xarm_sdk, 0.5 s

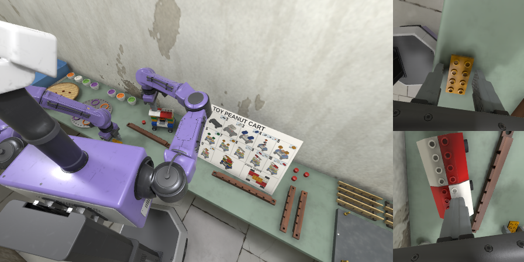R 542 3 155, 0 0 -100, -100 -4 0, 0. L 380 206 13, 0 0 -100, 97 -23 0, 46. Base. Camera -124 -362 896, 60 12 -79, 19 -98 0
right.set_servo_cartesian([542.4, 2.9, 155.4, 179.7, -0.2, -87.6])
right.set_gripper_position(0)
left.set_servo_cartesian([380.3, 206.2, 13.3, -180.0, 0.1, 76.8])
left.set_gripper_position(416)
base.move(0.0, 0.0, 0.0)

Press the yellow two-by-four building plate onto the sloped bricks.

right.set_servo_cartesian([541.8, 3.1, 145.4, 179.7, -0.1, -87.6])
left.set_servo_cartesian([380.5, 206.4, 13.4, -180.0, 0.1, 76.8])
